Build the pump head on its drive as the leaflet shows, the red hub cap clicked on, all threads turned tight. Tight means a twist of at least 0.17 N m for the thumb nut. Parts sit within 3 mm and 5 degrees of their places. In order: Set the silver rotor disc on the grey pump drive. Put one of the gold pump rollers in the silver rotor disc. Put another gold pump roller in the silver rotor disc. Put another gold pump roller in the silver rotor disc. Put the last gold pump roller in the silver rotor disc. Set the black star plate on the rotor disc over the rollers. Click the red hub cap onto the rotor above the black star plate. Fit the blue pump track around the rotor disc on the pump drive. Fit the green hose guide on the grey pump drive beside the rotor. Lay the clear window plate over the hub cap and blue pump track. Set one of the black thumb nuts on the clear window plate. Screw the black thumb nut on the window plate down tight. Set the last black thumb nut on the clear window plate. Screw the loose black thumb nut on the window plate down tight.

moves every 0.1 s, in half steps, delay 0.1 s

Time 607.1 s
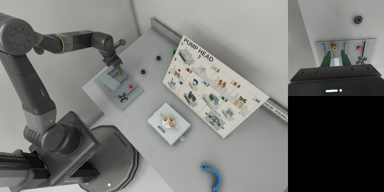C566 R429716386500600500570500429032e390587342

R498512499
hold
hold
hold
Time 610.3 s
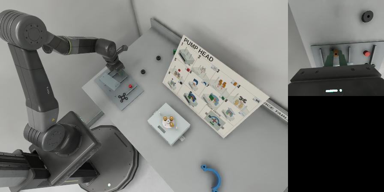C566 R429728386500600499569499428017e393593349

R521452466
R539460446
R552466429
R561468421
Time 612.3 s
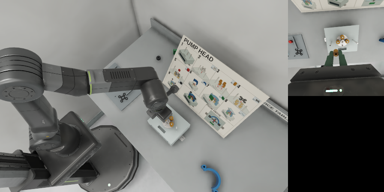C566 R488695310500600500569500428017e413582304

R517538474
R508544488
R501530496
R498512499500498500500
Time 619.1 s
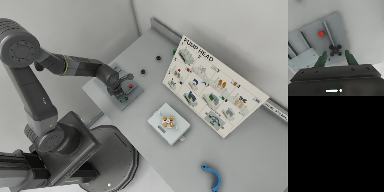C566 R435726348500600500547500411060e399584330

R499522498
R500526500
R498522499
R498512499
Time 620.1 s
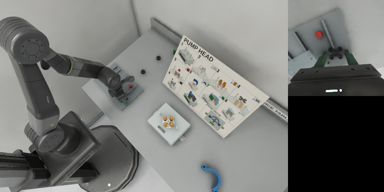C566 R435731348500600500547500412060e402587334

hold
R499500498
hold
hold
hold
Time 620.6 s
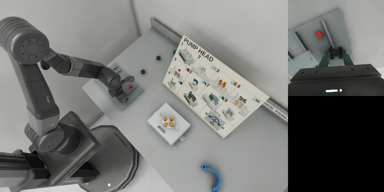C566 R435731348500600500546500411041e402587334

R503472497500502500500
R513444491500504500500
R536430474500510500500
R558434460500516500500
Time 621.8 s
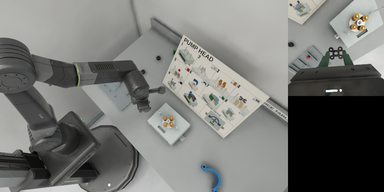C566 R473702323500600500518500402041e406580310

R581466445500518500500
R574476449499516498500
R561496458499514498500
R546514469500512500500
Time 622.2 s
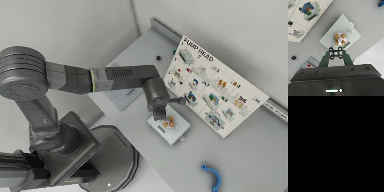C566 R491696312500600500505500400041e414583305

R528534481500508500500
R513544489501506498500
R503532497501504498500
R498514499
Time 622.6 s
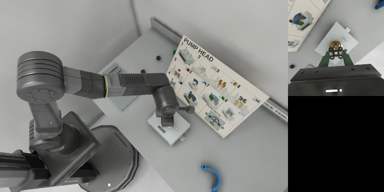C566 R497704307500600500499500400041e423588305

hold
hold
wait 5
R496498501
hold
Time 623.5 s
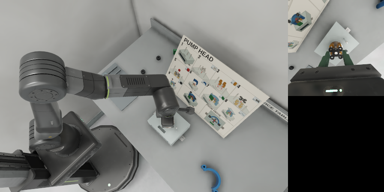C566 R497704308500600500498500400041e424588305

hold
R498498501
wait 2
R496508499
R496518499
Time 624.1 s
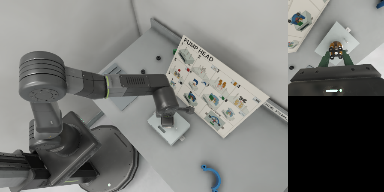C566 R496705308500600500498500400041e423588305

R498520499
R498516501
R498514501
R498512499
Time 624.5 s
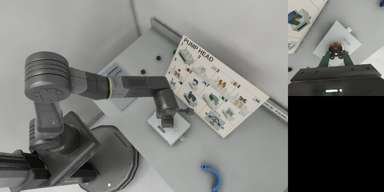C566 R496709308500600500498500400041e426590306

R498508499
R496506499
hold
hold
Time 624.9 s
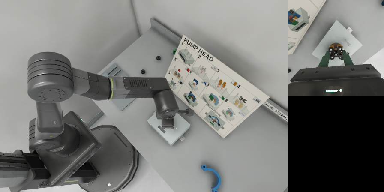C566 R496711308500600500499500400042e427591306

hold
R498498501498500499510
R498498501498500499509
hold
hold
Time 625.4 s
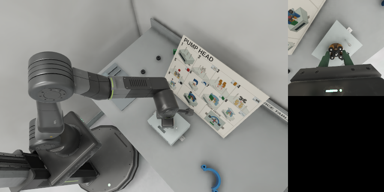C566 R496711308500600499498499400041e427591306

hold
hold
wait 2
R496472501500502500500
R493448504500504500500
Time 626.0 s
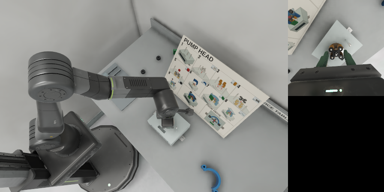C566 R496711308500600499498499400050e427591306

R478440519500510500500
R463448538500518500496
R448470556500524500500
R436494570500526500494
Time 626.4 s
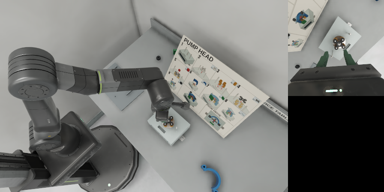C566 R491699314500600500488500401050e419586306

R430512574500526500500
R428520574502526501497
R431524572502526501500
R431524572500528500500
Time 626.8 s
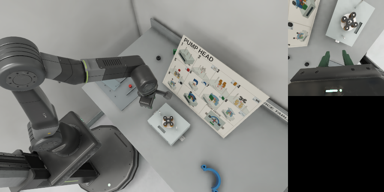C566 R476702330500600500469500405041e410582312

R431526572500528500500
R431526572502526501495
R433524573502526501500
R433524573502526501500
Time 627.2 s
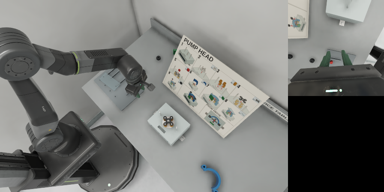C566 R462708346500600499450500413036e404582319

R436526568502524501500
R443526559500524500497
R455530546500520500500
R466536534502516501500
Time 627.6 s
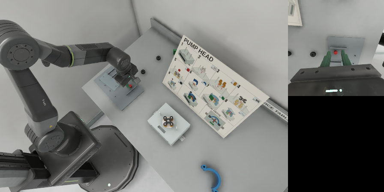C566 R450713359500600499436500423033e400583328

R479540523502514501500
R486540513500510500500
R493528502500506500500
R498512499
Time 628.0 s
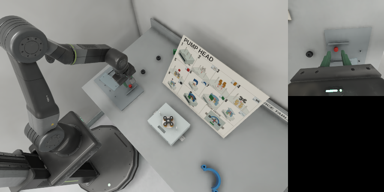C566 R444723365500600499428499430033e401587335

R501502498
hold
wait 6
R501500496
hold
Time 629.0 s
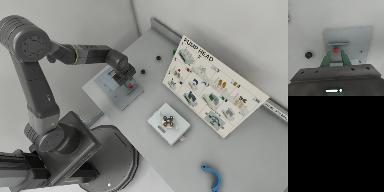C566 R445724365500600500428500431033e402588336

R499498498
hold
R498500499
R499512498
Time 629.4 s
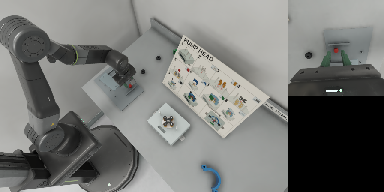C566 R445724365500600500428500431033e402588336

R499524498
R499528498
R501526498
R499514498
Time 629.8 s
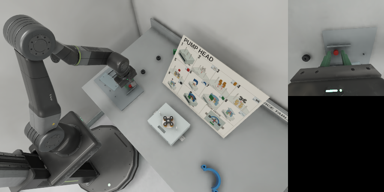C566 R445729364500600500428500431033e404590339

R499504498
hold
R498498499500500500467
hold
hold
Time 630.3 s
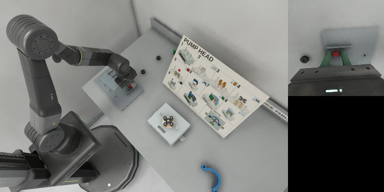C566 R445730364500600499428499431033e405591340

hold
hold
hold
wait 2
R503474495
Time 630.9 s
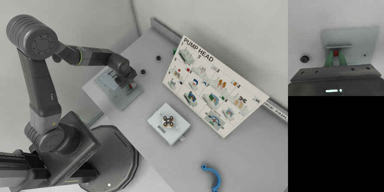C566 R445730364500600499428499431017e405591340

R509450488502502501500
R522436471502504501500
R539436455500506500500
R553446440498508499500
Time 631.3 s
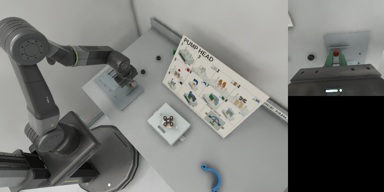C566 R447721362500600500427500432017e403587333

R560456431498510499500
R563460428500510500500
R563462426500508500500
R563462426498508499500
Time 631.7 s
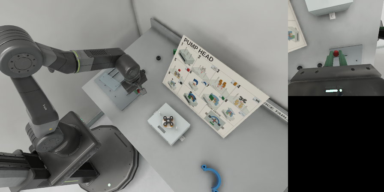C566 R462710346499600501422500437017e404583322

R563460428498508499500
R563462428499508498500
R563462428501510498500
R563462428500510500500
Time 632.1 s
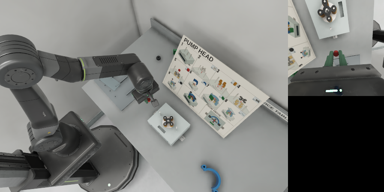C566 R476702330500600500418500442017e408582313

R562464430498508499500
R559474433498508499500
R551486441500506500500
R540506453500506500500
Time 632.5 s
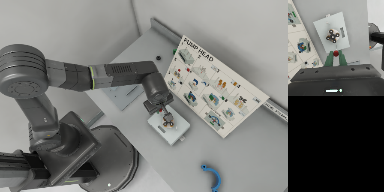C566 R488696316500600500415500447017e414583307

R530522465499506498500
R518534478499504498500
R507540489
R501530496500502500500
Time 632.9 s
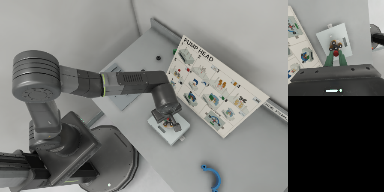C566 R496701308500600500413500451017e421587305

R498514499
hold
hold
hold
hold
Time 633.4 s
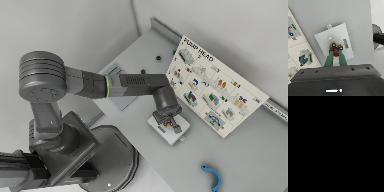C566 R496704308500600500413500451017e423588305

hold
hold
hold
R496498501
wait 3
R498504499
R501512498
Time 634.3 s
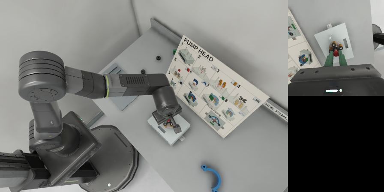C566 R496704308500600500413500451017e423588305

R499516498
R498516499
R498512501
R498506501
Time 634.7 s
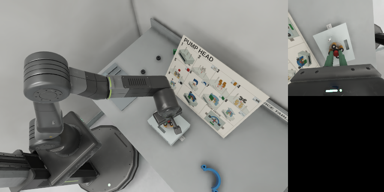C566 R497708308500600500413500451017e425590305

hold
hold
R496506499
R496512499
R496516499
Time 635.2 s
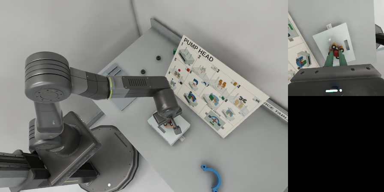C566 R497709308500600500413500451017e426590306

R498520501
hold
hold
R496506499
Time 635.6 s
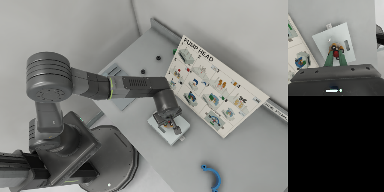C566 R497710308500600500413500451017e427591306

R496498499
R496494499
R498492499
hold
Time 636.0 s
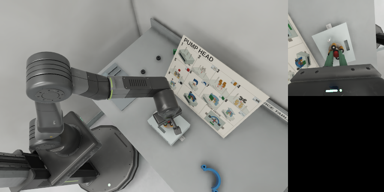C566 R496709308500600500413500451017e426590306

hold
hold
R498496501
R498494501
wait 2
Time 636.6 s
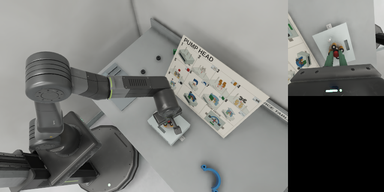C566 R497709308500600500413499451017e426590306

hold
R496490499
R496486499
R496496499
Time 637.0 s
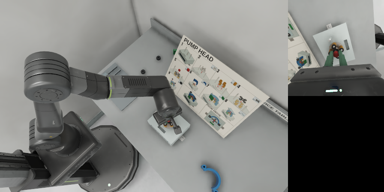C566 R497707308500600500413500451017e425590306

R498512501500500500510
R498512501
hold
hold
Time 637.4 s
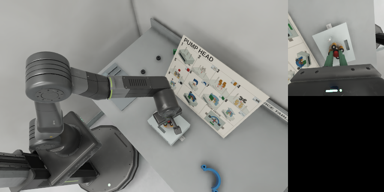C566 R497709308499600500413499451027e426590306

R498496499
R498486499
R496476499
R496480499
